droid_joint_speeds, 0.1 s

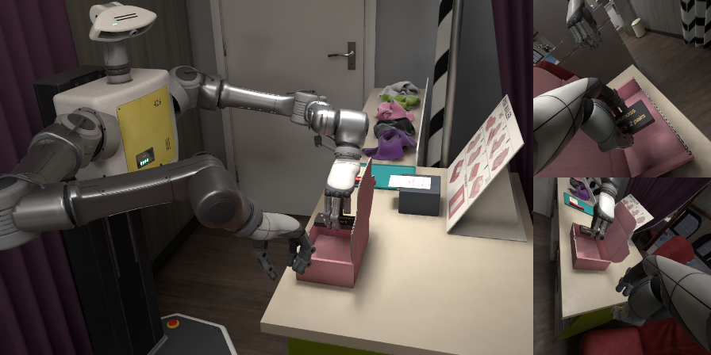R joints 61 80 -53 107 106 -52 -19, 646 -315 1020, 5 8 -100, 56 82 9, 28, tips 15 29 134, 25 72 135, 7 73 135, -11 73 131. L joints 66 39 -53 98 88 -67 -19, 645 11 951, 0 0 -100, -9 100 0, 43, tips 14 -20 134, 26 -79 136, 7 -78 135, -11 -47 60. Torso joints 694. Base. Camera 995 -1055 1581, -41 81 -41, 91 42 -7

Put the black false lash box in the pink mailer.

[0.00, 0.00, 0.00, 0.00, 0.00, 0.00, 0.00, 0.73, 0.000, 0.000, 0.000, 0.000, 0.000, 0.000, 0.000, 0.000, 0.000, 0.000, 0.000, 0.000, -0.19, -0.06, -0.10, -0.05, -0.19, 0.15, -0.05, 0.73, 0.000, 0.000, 0.000, 0.000, 0.000, 0.000, 0.000, 0.000, 0.000, 0.000, 0.000, 0.000, 0.000, 0.000, 0.000, 0.00]
